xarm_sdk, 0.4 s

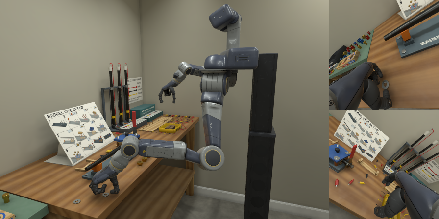R 442 -184 275, 0 -1 -100, 100 0 0, 69, tips 15 5 125, 24 89 126, 6 89 126, -10 40 66, -21 39 59. L 454 491 2, -1 0 -100, -94 -34 1, 22, tips 16 -21 106, 17 -73 107, 6 -44 74, -10 -40 66, -22 -39 60. Base. Camera -58 1120 501, 37 -91 -20, -93 -37 -2
right.set_servo_cartesian([442.4, -183.6, 275.2, 179.8, 0.3, 89.8])
right.set_gripper_position(610)
right.move_thumb(14.9, 5.0, 124.6)
right.move_index(24.0, 88.9, 125.8)
right.move_middle(6.2, 89.0, 125.8)
right.move_ring(-9.8, 40.0, 65.9)
right.move_little(-21.1, 39.3, 59.4)
left.set_servo_cartesian([453.9, 491.0, 2.5, 179.7, 0.1, -70.2])
left.set_gripper_position(198)
left.move_thumb(16.5, -21.1, 106.1)
left.move_index(16.5, -73.1, 107.2)
left.move_middle(6.5, -43.8, 74.1)
left.move_ring(-10.2, -40.1, 65.9)
left.move_little(-21.7, -38.7, 59.8)
base.move(0.0, 0.0, 0.0)

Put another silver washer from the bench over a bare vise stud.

right.move_thumb(14.9, 5.3, 124.6)
right.move_index(24.1, 88.7, 125.8)
right.move_middle(6.2, 89.1, 125.8)
right.move_ring(-9.8, 39.9, 65.8)
right.move_little(-20.8, 39.3, 59.4)
left.set_servo_cartesian([453.8, 491.5, -3.8, 179.7, 0.1, -70.2])
left.move_thumb(16.6, -20.4, 106.0)
left.move_index(16.4, -73.6, 107.3)
left.move_middle(6.5, -43.8, 73.4)
left.move_ring(-10.3, -40.1, 65.8)
left.move_little(-21.4, -38.6, 59.9)
base.move(0.0, -0.1, 0.0)
